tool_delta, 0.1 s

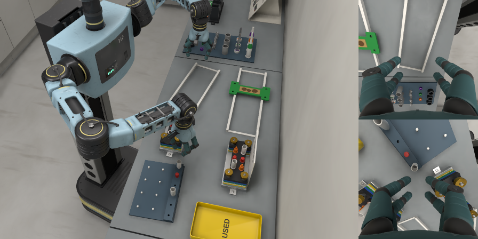R 19 1001 742, 0 100 1, -70 0 71, 27, tips 18 -22 131, 19 22 131, -19 22 131, -19 -21 131. L 90 944 1228, 0 100 0, -97 0 22, 67, tips 19 41 131, 19 -41 131, -19 -41 131, -19 41 131. Base. Camera 1115, 0 75 66, 100 -1 0

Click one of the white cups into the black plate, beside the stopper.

R509489524500500504501t500500500i500500500r500500500 L500500500500500500501t500500500i500499500r500501500 B500500500
